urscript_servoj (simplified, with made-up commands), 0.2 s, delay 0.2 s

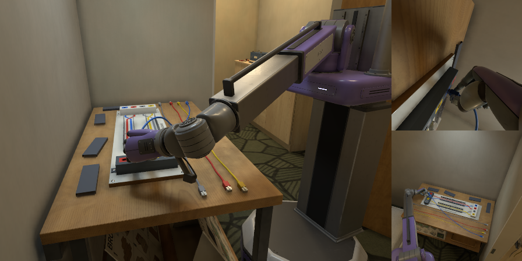R joints -25 76 307 -71 -82 23, 817 129 53, -18 -90 -39, 98 -17 -6, 0, tips 16 42 122, 15 64 122, 7 33 70, -8 29 64, -17 31 56. Torso joints 689. Base. Camera 943 771 349, -38 -86 -35, -91 41 0
servoj([-0.4345, 1.3329, 0.307, -1.2371, -1.4328, 0.4005])
rq_move(255)
set_thumb([0.016, 0.042, 0.122])
set_index([0.015, 0.064, 0.122])
set_middle([0.007, 0.033, 0.070])
set_ring([-0.008, 0.029, 0.064])
set_little([-0.017, 0.031, 0.056])
set_torso([0.689])
set_base([0.000, 0.000, 0.0000])

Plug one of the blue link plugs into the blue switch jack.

servoj([-0.4326, 1.3211, 0.307, -1.2342, -1.4245, 0.4157])
set_thumb([0.020, 0.067, 0.109])
set_index([0.020, 0.037, 0.113])
set_middle([0.007, 0.032, 0.070])
set_ring([-0.008, 0.029, 0.063])
set_little([-0.016, 0.031, 0.057])
set_base([0.000, 0.000, -0.0001])
